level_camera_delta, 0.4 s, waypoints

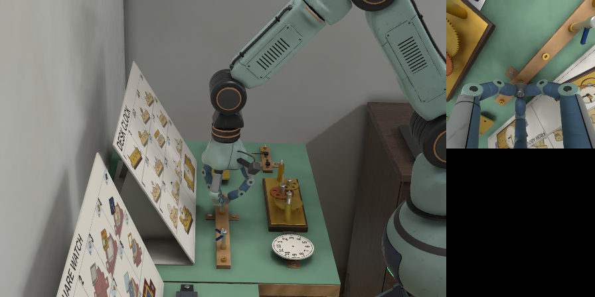R 32 839 1367, 0 100 -1, -98 0 -19, 18, tips 0 -17 133, 15 8 132, -15 8 132. Base. Camera 1687, 2 46 89, 100 -4 0

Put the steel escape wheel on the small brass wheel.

R500500500500500500488t500507500i495497500m505497500
